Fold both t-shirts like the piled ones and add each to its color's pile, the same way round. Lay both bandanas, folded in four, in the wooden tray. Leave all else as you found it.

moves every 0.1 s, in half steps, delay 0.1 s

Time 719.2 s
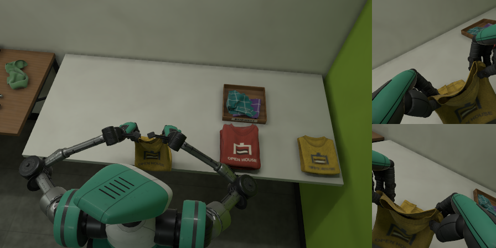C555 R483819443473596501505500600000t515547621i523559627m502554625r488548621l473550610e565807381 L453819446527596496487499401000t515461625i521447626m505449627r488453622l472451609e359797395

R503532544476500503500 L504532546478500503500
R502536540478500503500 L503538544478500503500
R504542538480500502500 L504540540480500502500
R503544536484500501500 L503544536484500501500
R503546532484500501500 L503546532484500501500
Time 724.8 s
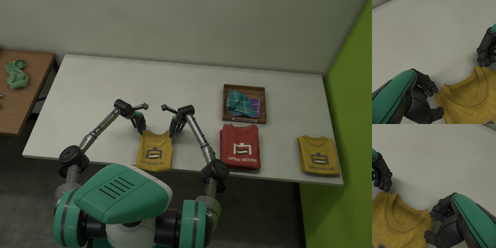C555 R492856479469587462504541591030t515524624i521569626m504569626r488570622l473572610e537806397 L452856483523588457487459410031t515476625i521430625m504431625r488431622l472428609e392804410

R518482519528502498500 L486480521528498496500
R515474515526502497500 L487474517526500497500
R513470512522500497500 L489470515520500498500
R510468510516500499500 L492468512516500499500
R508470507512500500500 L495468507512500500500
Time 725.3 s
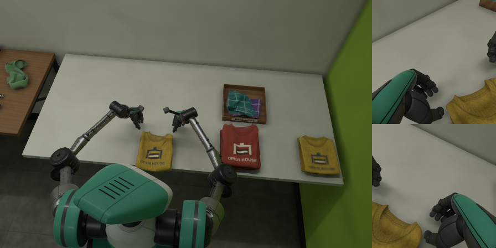C555 R495850484471594483505519598030t515524624i521569626m504569626r488570622l473572610e546808393 L449850489525594477487480403031t515476625i521430625m504431625r488431622l472428609e383803407

R505472503508500500500 L496472503510500498500
R502478502506500501500 L496478501506500499500
R502482502 L498484500504500499500
R500490500502500500500
hold
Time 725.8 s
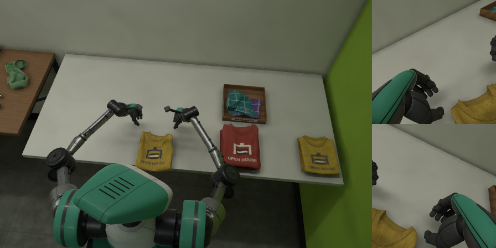C555 R497844485471595489505513599030t515524624i521569626m504569626r488570622l473572610e549807392 L448845490526595484487487402031t515476625i521430625m504431625r488431622l472428609e380802407

hold
hold
B497505493
B491513482
B484523469
B479531459
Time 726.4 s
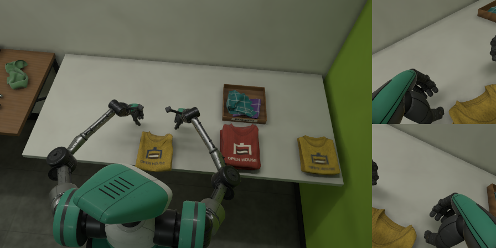C555 R499845484471595489507514599030t515524624i521569626m504569626r488570622l473572610e548807389 L450845490525595483485486402031t515476625i521430625m504431625r488431622l472428609e379802407

B476538450
B474542444
L498500500 B472544441
B472543442
B475540446
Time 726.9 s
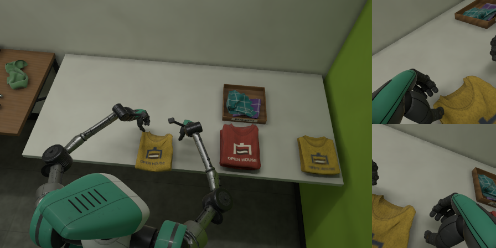C555 R505844465470595495525513596030t515524624i521569626m504569626r488570622l473572610e537807364 L458845479522595479468487406031t515476625i521430625m504431625r488431622l472428609e374802411

B479534454
B483526465
B488516478
B495507490
hold
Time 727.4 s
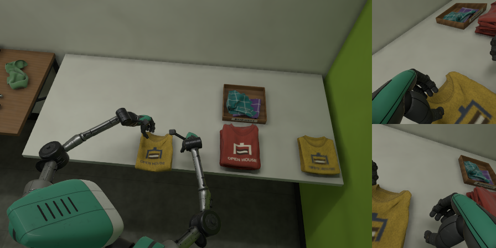C555 R507844449470595499538513591030t515524624i521569626m504569626r488570622l473572610e526807344 L463844470519595476455487412031t515476625i521430625m504431625r488431622l472428609e371802414

hold
hold
hold
hold
hold
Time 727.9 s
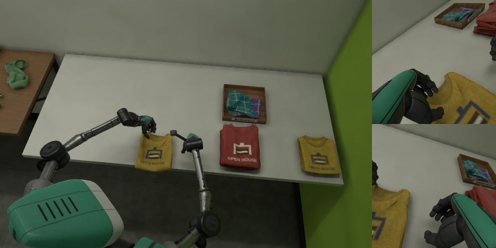C555 R508844449469595499539513591030t515524624i521569626m504569626r488570622l473572610e525807344 L464845470519595476454487412031t515476625i521430625m504431625r488431622l472428609e371802414

hold
R495496495505498495500t500497500i500503500m500503500r500503500l500503500 L494496493506502501500t500502500i500497500m500497500r500497500l500497500
R486492491510494490500t500491500i500509500m500509500r500508500l500508500 L484490483514504499500t500508500i500492500m500491500r500491500l500492500
R474488483515492485500t500486500i500514500m500514500r500512500l501510500 L473486469522506497500t500513500i500487500m500486500r500488500l500488500
R469484478520490479500t500483500i500516500m500516500r500516499l500515499 L467486460528506496500t500517500i500484500m500484500r500486500l500485499
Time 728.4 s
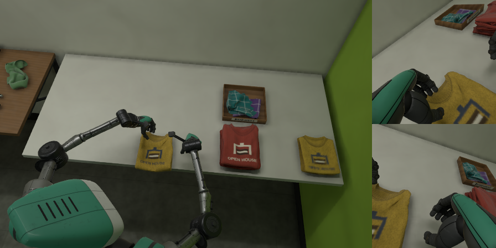C555 R507844448472596502537509592037t515521624i521573626m504573626r488574622l472576610e527808342 L463844468519596480453491412037t515479625i521427625m504427625r488427622l472424610e368802414

R466488474524490479500t500483500i500517500m500517500r500516500l500515497 L466488456532506495500t500518500i500483500m500483500r500483500l500485497
R466492474524490479500t500482500i500515500m500517500r500516499l499515495 L468490454532508495500t500518499i500483500m500483500r500481500l500486496
R468496474525492481500t500486499m500514499r500512500l500511496 L470494453531508493500t500514499i500490500m500487500r500485499l500489495
R468496474527494480500t500492499i500506500m500508499r500509500l500507497 L472496455531506493500i500494500l500493497
R470500472529494482500i500505500 L474498454531504491500i500497500m500497500
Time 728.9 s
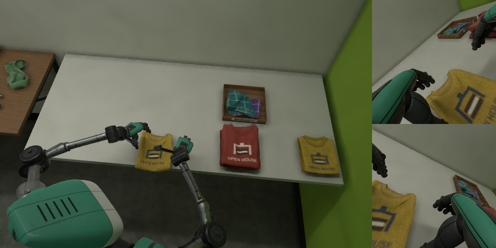C555 R499841443489597520529484594090t515494625i521598626m504599626r488598622l472599605e531812333 L455841458522597505448516416089t515505624i521401626m504401625r488400622l472401605e350804409

R470500472529496484500t500499500 L478500454531506490500r500499500
R471502469530496486500 L482502453530506488500i500499500e453506469
R471504469530498486500 L486504452530504488500e459508470
R473508469530500486500 L488506453530504486500
R477512470530500488500 L491512455530504486500
